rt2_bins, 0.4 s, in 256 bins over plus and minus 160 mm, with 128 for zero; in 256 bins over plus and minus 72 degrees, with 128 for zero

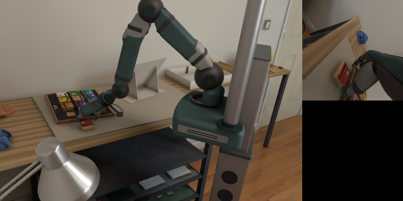R 567 81 53, 42 -37 -83, 70 72 3, 44, tips 15 6 124, 16 88 126, 6 43 74. Base. Camera -82 1109 708, 29 -86 -41, -93 -35 8

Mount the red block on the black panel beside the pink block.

0 128 128 127 127 128 129 137 128 128 128 128 128 128 128 128 128 128 128 128
